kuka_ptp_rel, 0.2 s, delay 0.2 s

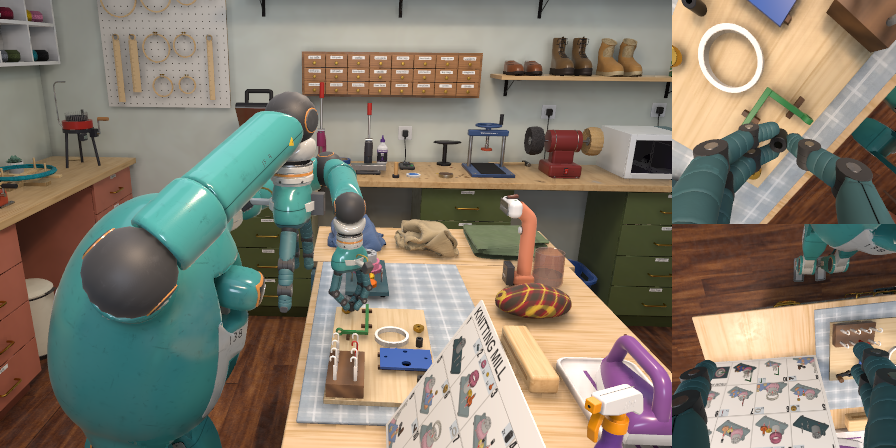R joints 119 88 -59 117 130 -112 -23, 307 -257 1218, 0 0 -100, 0 100 0, 126, tips 0 -75 146, 12 74 147, -12 74 147. L joints 97 68 -75 128 -83 85 -65, 365 164 976, 2 1 -100, -82 -57 -2, 4, tips 0 9 145, 12 -13 146, -12 -11 147. Torso joints 468. Base. Camera 435 -990 1540, -9 95 -30, 100 9 1

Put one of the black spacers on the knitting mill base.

L: PTP_REL {A1 -2.09, A2 6.34, A3 0.44, A4 -2.45, A5 0.03, A6 0.08, A7 -0.71}
L: GRIP(0.0)
